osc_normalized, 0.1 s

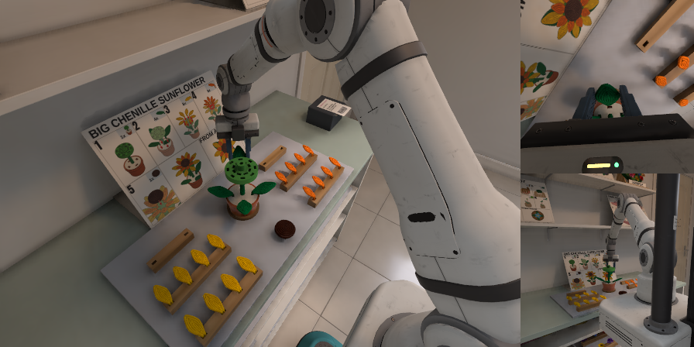R 628 -199 127, -7 6 -100, -69 -72 1, 39. Base. Camera 218 222 644, 43 -55 -71, -78 -63 2

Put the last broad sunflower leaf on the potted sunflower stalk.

[-0.027, 0.030, -0.007, 0.000, 0.000, 0.000, 1.00, 0.000, 0.000, 0.000]
